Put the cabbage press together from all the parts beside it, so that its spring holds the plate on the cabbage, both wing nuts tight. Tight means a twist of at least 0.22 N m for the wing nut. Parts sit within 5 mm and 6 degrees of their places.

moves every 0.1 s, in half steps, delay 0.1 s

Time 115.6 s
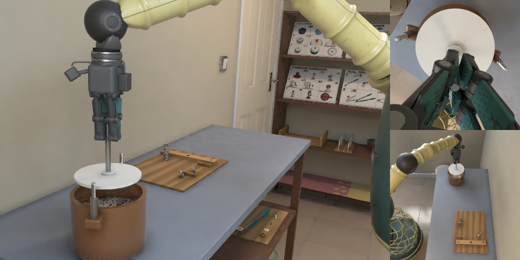C514 R453560449500600500509500600005e554465503

R502540499
R503538501
R500542500
R500544500
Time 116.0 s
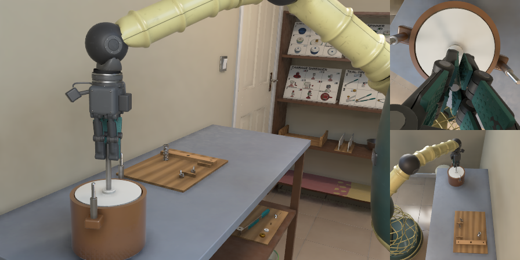C514 R453570449500600500509500600005e552468503

R500542500
R501528502e491514509
R503514501e492512515
Re496506511
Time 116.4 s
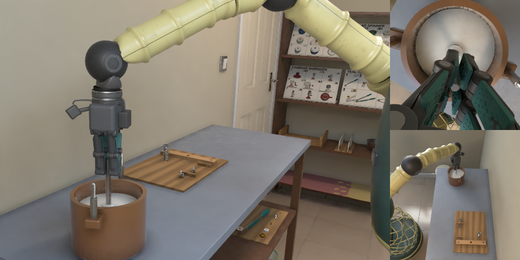C514 R453577449500600500509500600005e549472504

R502500499
hold
hold
R500498500
hold
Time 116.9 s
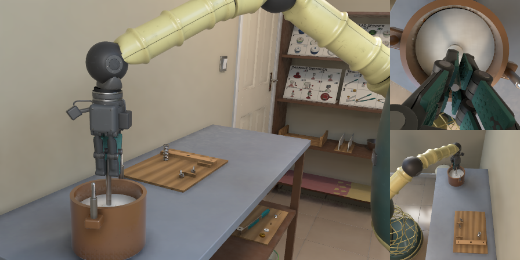C514 R453577449500600500509500600005e549472504

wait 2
R500500500500500500540
R500500500500500500540
R500500500500500500540
R502500499500500500526
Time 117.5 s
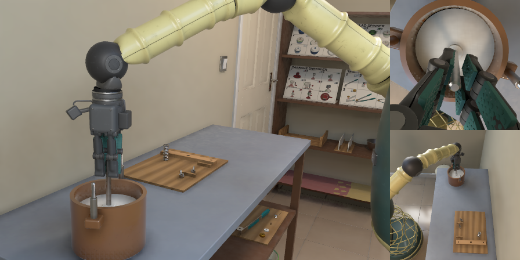C514 R453577449500600500509500600037e549472504

hold
hold
R500498500
R500476500
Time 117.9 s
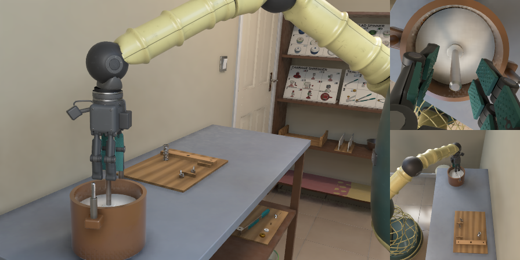C514 R454577449500600500509500600050e549472504

R500448500
R502420504
R503402510
R505408538e528460531
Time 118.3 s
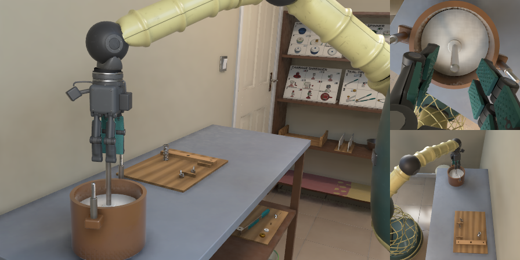C514 R454561450500600500509500600050e554465505

R511430568e528462553
R514462593e526466567
R514486607e524474573
R514504608e522482574
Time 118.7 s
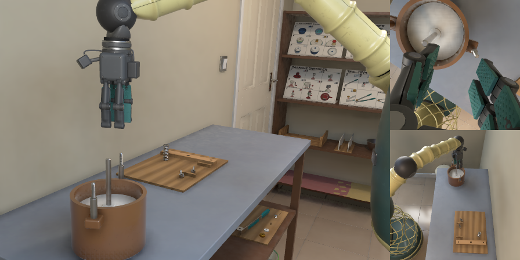C514 R456551468500600500509500600050e560457519

R514510608e522486574
R514512608e521488572
R515514610e522492569
R516518608e521496567
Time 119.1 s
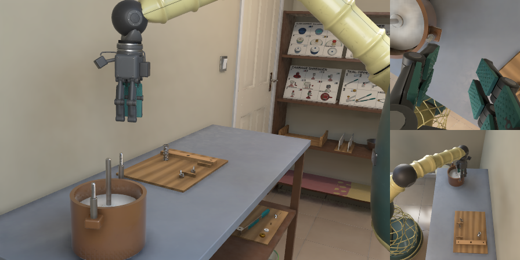C514 R460554493500600500509500600050e565455535

R515524604e520500566
R514528607e519504566
R515530606e518508565
R515532606e519508562
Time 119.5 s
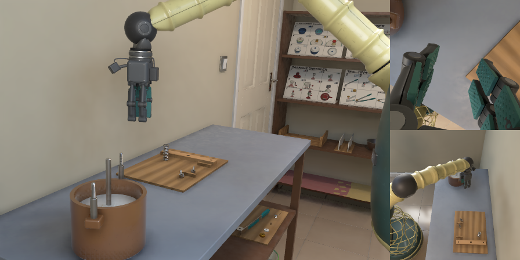C514 R463560516500600500509500600050e569456550

R514532602e518512560
R514534602e518514560
R515534601e517516558
R515534604e519518558
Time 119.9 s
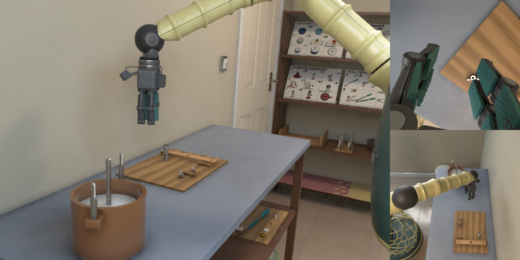C514 R467567539500600500509500600050e573459564

R515532604e518520556
R515532604e520522555
R515534604e519524553
R515534604e518526551
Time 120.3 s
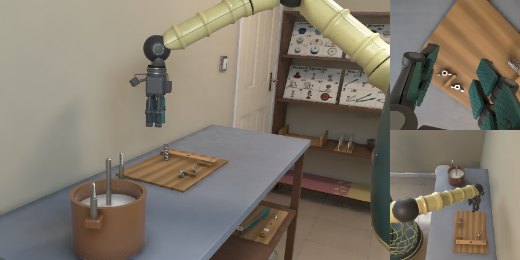C514 R470575562500600500509500600050e577464576

R514534602e518526551
R515534601e517528549
R515534601e516532548
R515540600e515536546
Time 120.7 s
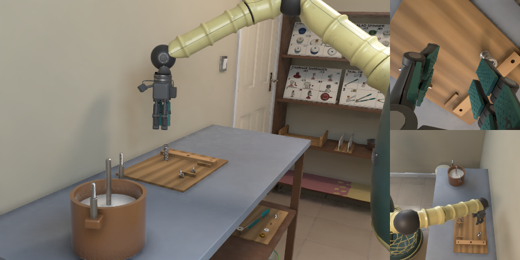C514 R473582585500600500509500600050e581471588

R514546593
R510550562
R502550523
R499534503
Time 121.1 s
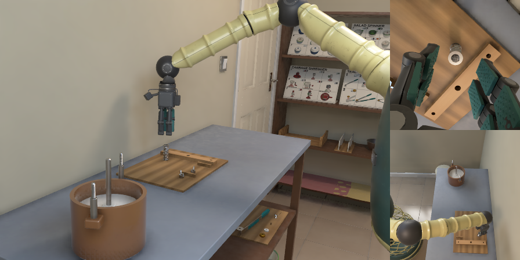C514 R475593599500600499509501600050e581479594

hold
R501498497
hold
hold
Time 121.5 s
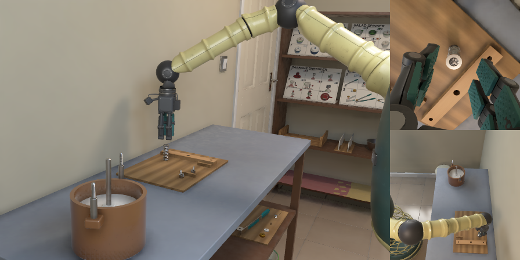C514 R475595599500600500509500600050e580479594

hold
hold
R498498496
R498498496
hold
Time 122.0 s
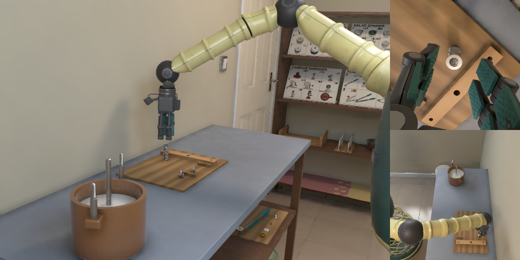C514 R475595599500600500509500600050e580479593

hold
R502518499500500500490
R502538499
R502552499e490524507
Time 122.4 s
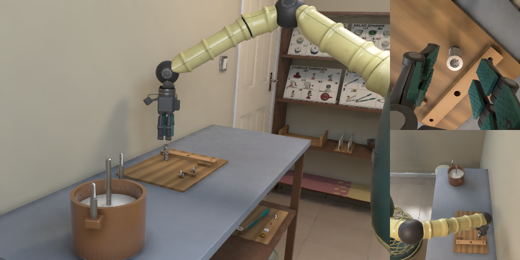C514 R475598598500600500509500600041e579481594

R502552499e488526508
R502544499e489522505
R499536498501500502500e490518503
R499520498
